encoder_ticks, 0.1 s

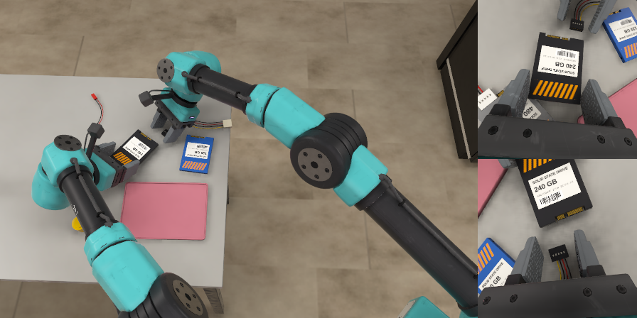R joints -4 72 35 22 69 92, 852 -105 874, 7 65 -75, 99 -10 0, 44. L joints -7 76 28 32 69 92, 862 22 887, 9 -77 -63, -99 -11 -1, 69. Camera 355 143 1802, 30 -31 -90, -72 -69 0
2007,2867,2444,2298,2833,3089,44,1970,2917,2364,2410,2836,3093,69

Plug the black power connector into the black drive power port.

2005,2898,2376,2281,2903,3073,44,1963,2940,2340,2414,2890,3060,59
